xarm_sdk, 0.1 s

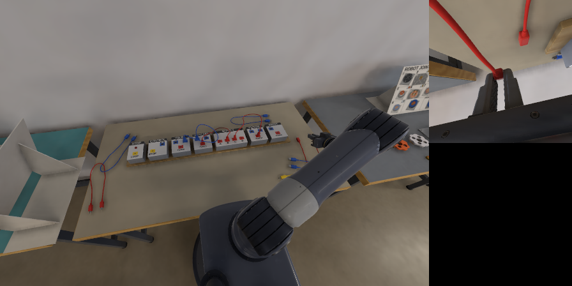R 467 -502 64, 82 -5 -57, 4 100 -2, 12. Base. Head -10 54. Camera 13 139 770, 58 -10 -81, -18 -98 0
arm.set_servo_cartesian([467.4, -501.9, 63.6, -177.9, 55.0, 179.3])
arm.set_gripper_position(91)
base.move(0.0, 0.0, 0.0)
head.move(-10.1, 54.0)

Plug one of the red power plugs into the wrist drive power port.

arm.set_servo_cartesian([457.6, -499.1, 95.1, -176.2, 52.7, 182.2])
arm.set_gripper_position(0)
base.move(0.1, -0.2, 0.0)
head.move(-10.0, 54.1)
